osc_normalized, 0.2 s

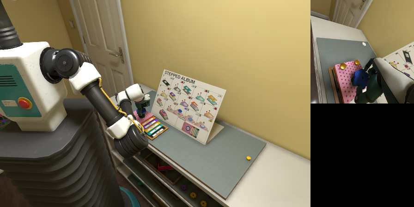R 314 -318 905, 0 0 -100, 100 -4 0, 31, tips 16 15 109, 16 78 108, 6 45 62, -10 43 56, -22 42 50. Base. Camera -567 -550 1558, 82 14 -56, 11 -99 -8

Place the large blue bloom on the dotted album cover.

[0.000, 0.000, -0.029, 0.001, 0.000, 0.007, 0.67, 0.000, 0.000, 0.000, 0.000, 0.000, 0.000, 0.000, 0.000, 0.000, 0.000, 0.000, 0.000, 0.000, 0.000, 0.000, 0.000, 0.000, 0.000]
